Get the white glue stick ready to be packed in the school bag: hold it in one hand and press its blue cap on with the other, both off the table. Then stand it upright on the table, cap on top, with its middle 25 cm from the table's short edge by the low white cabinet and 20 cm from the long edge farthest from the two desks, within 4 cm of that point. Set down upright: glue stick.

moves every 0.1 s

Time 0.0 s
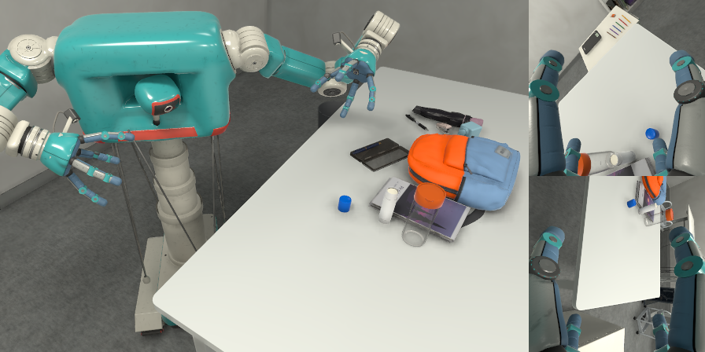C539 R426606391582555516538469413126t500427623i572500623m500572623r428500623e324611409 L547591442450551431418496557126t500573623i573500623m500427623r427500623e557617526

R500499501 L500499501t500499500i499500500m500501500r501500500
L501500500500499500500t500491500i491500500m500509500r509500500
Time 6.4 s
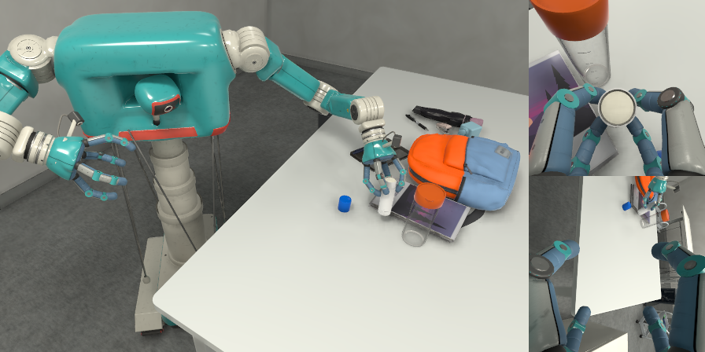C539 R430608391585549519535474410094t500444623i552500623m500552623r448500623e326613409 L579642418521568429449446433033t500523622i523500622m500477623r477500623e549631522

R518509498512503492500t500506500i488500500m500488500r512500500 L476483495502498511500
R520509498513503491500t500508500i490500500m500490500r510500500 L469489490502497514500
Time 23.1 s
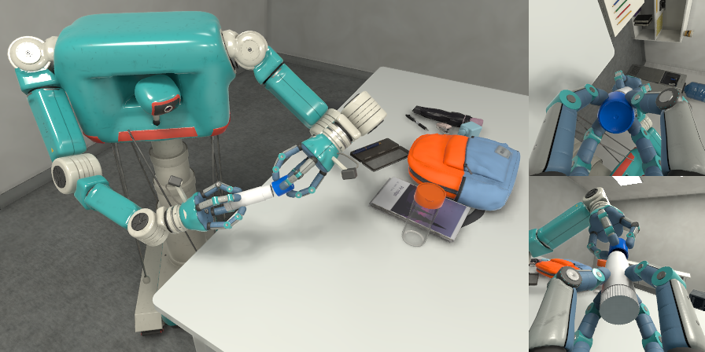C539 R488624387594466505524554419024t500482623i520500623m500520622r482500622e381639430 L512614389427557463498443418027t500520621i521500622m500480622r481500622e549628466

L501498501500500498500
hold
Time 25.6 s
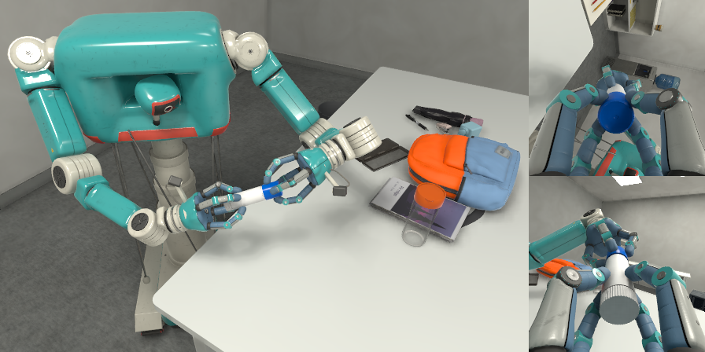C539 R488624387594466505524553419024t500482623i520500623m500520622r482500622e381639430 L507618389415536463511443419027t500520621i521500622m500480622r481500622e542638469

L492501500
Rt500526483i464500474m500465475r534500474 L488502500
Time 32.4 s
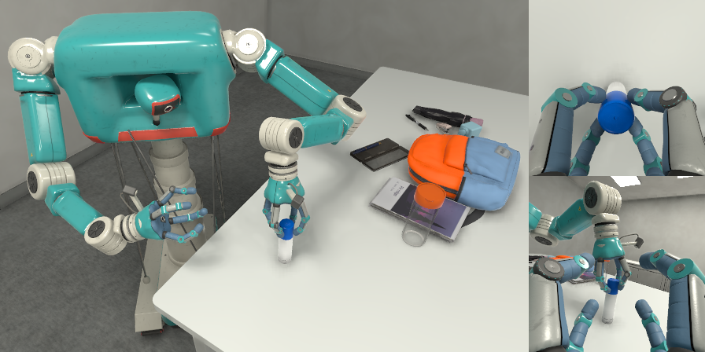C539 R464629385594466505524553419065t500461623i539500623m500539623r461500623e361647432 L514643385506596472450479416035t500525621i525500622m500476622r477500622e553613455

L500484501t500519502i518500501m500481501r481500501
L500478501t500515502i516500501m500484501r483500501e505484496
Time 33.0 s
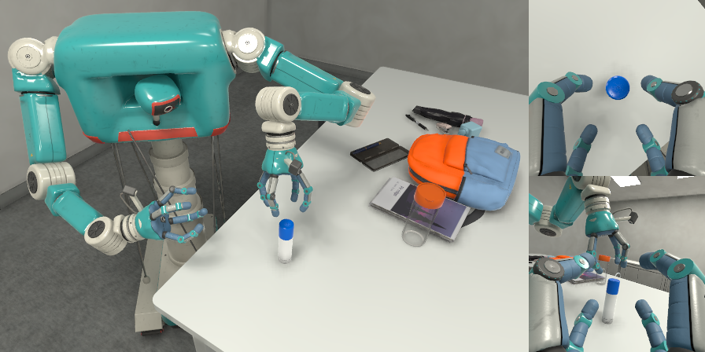C539 R464629385594466505524553419065t500461623i539500623m500539623r461500623e361647432 L513629390508593464449473418069t500541623i541500623m500459623r459500623e557604456

L495479527487500498500e517481522
L495484525488500498500e513485520
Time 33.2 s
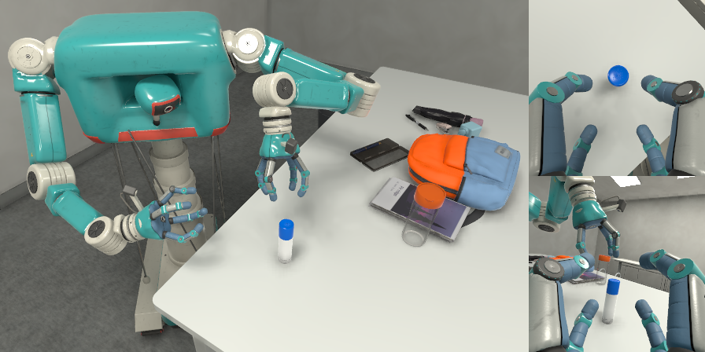C539 R464629385594466505524553419065t500461623i539500623m500539623r461500623e361647432 L512623397510588453448464422070t500541623i541500623m500458623r458500623e561599461

L496489519491500498500
L498492512495500499500
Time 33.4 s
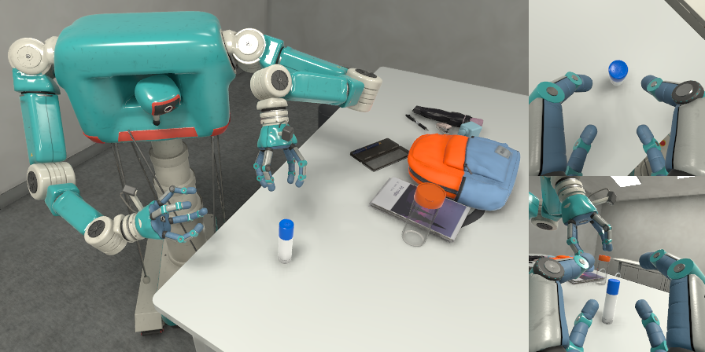C539 R464628385594466505524553419065t500461623i539500623m500539623r461500623e361647432 L511622400511585448448460425070t500541623i541500623m500458623r458500623e563598464

L499496506
hold
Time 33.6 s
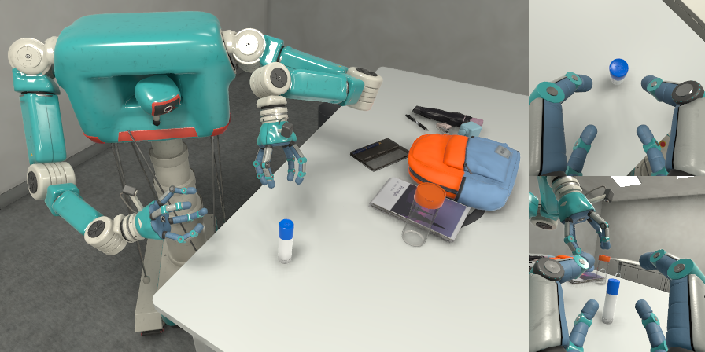C539 R464629385594466505524553419065t500461623i539500623m500539623r461500623e361647432 L511621401511584447448460425070t500541623i541500623m500458623r458500623e564597465

L499498500500500500500
L500498500
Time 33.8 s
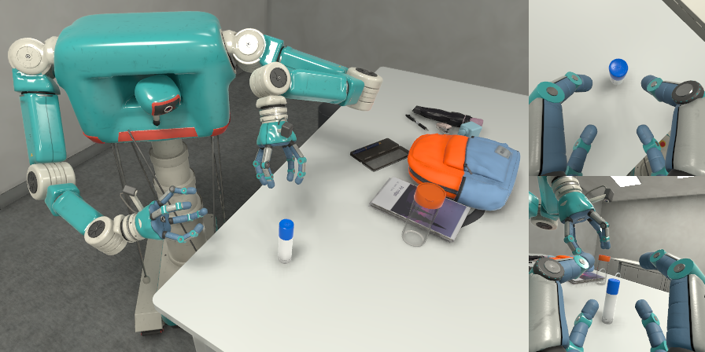C539 R464629385594466505524553419065t500461623i539500623m500539623r461500623e361647432 L511621401511584447448460425070t500541623i541500623m500458623r458500623e564597465

hold
hold
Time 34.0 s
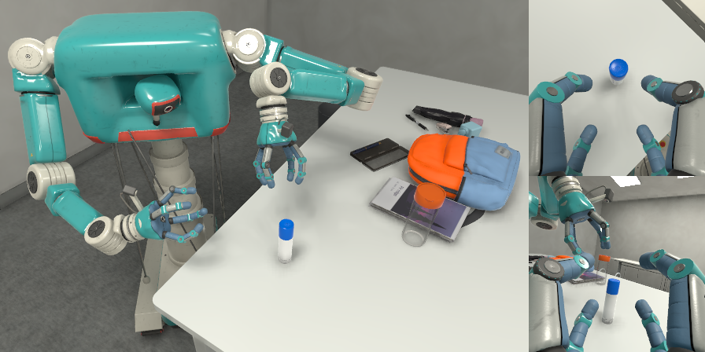C539 R464629385594466505524553419065t500461623i539500623m500539623r461500623e361647432 L511621401511584447448460425070t500541623i541500623m500458623r458500623e564597465

hold
hold
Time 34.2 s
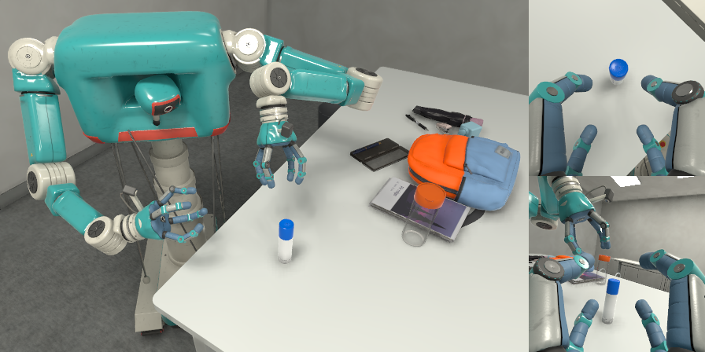C539 R464629385594466505524553419065t500461623i539500623m500539623r461500623e361647432 L511621401511584447448460425070t500541623i541500623m500458623r458500623e564597465

hold
hold
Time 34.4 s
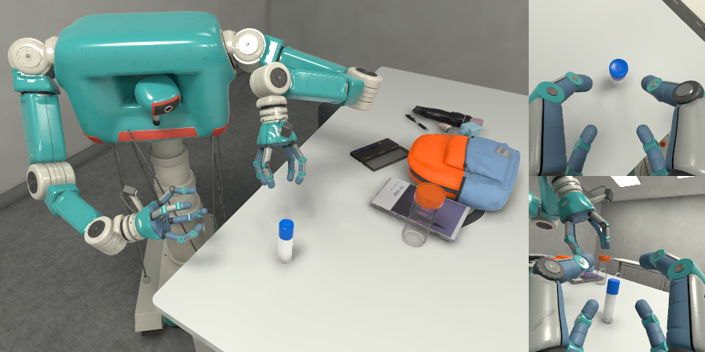C539 R464629385594466505524553419065t500461623i539500623m500539623r461500623e360647432 L511621401511584447448460425070t500541623i541500623m500458623r458500623e564597465

done
